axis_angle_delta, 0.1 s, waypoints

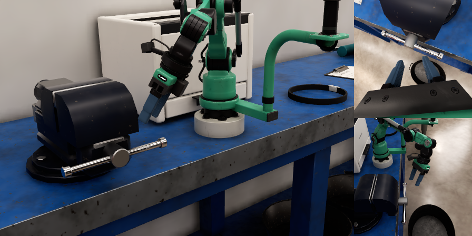R 370 221 1067, 33 -36 -87, -83 -55 -8, 38. Camera 780 878 1319, -55 -77 -32, -81 59 -3

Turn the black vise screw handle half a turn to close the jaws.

position: 3.8 -0.9 -1.9; rotation: -0.51 0.22 0.83 27.1
